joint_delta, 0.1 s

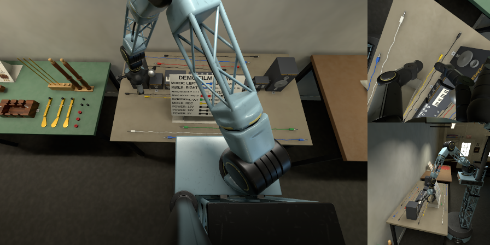R joints -33 49 11 104 2 23 13, 542 477 266, -3 17 -99, 90 43 4, 25, tips 0 -25 176, 30 123 159, 0 23 178, -30 123 159. Torso joints 787. Base. Head 0 69. Camera -4 204 1112, 36 0 -93, 0 -100 0

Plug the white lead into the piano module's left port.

R507521534548540396524499t500500499i500502498m500500500r500502498 E500499
